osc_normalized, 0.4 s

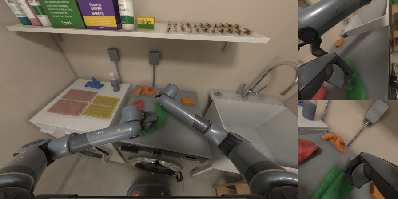R 645 -96 930, 1 1 -100, 100 2 1, 0, tips 17 44 121, 24 57 124, 6 56 124, -13 52 121. L 439 -12 930, 0 1 -100, -64 77 1, 0, tips 17 -44 121, 24 -57 124, 6 -56 123, -13 -53 121. Base. Head 0 46. Camera 131 0 1478, 70 0 -72, 0 -100 0

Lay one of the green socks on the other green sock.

[0.006, 0.027, -0.081, 0.000, 0.000, 0.000, 1.00, 0.000, 0.000, 0.000, 0.000, 0.000, 0.000, 0.000, 0.000, 0.000, 0.000, 0.000, 0.000, 0.007, 0.026, -0.082, 0.000, 0.000, 0.000, 1.00, 0.000, 0.000, 0.000, 0.000, 0.000, 0.000, 0.000, 0.000, 0.000, 0.000, 0.000, 0.000, 0.000, 0.000, 0.000, 0.000, 0.000]
